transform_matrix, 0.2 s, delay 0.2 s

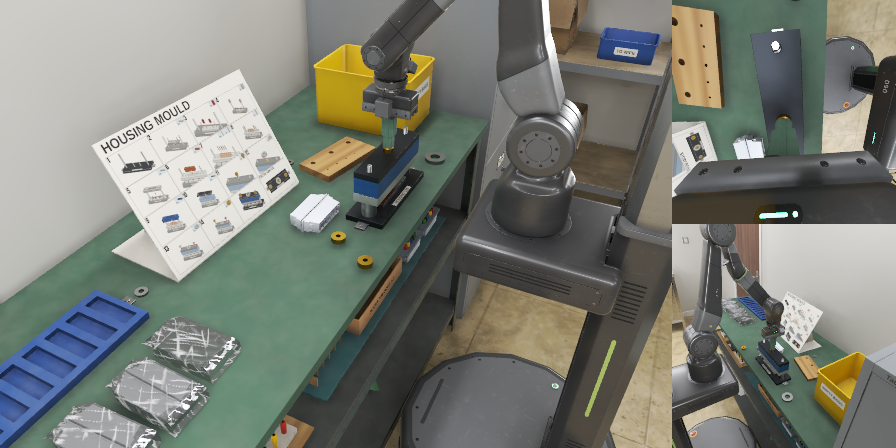R 388 -54 147, 0 0 -100, -100 1 0, 0. Base. Camera -60 1014 761, 39 -71 -59, -88 -47 -2
matrix: -0.007 -1.000 0.002 0.388 -1.000 0.007 -0.001 -0.054 0.001 -0.002 -1.000 0.147; gripper: 0.000
base: 0.000 0.000 0.000

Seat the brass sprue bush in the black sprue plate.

matrix: -0.009 -1.000 -0.002 0.384 -1.000 0.009 0.000 -0.081 0.000 0.002 -1.000 0.163; gripper: 0.040
